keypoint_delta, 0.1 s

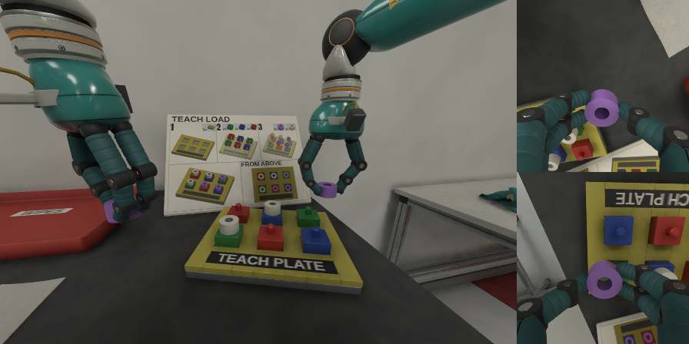R 132 109 308, -2 100 0, -100 -2 5, 26, tips 0 -22 145, 12 22 146, -12 21 146. L -171 90 196, 6 99 9, -91 1 42, 27, tips 0 23 145, 12 -20 147, -12 -22 147. Base. Head 5 15. Camera 232, 0 26 97, 100 0 0

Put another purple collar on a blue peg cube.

R485509525485499501514500503t500517494i500487496m500487495 L500500500513500494487500506t500483494i500513496m500514496 B500500500
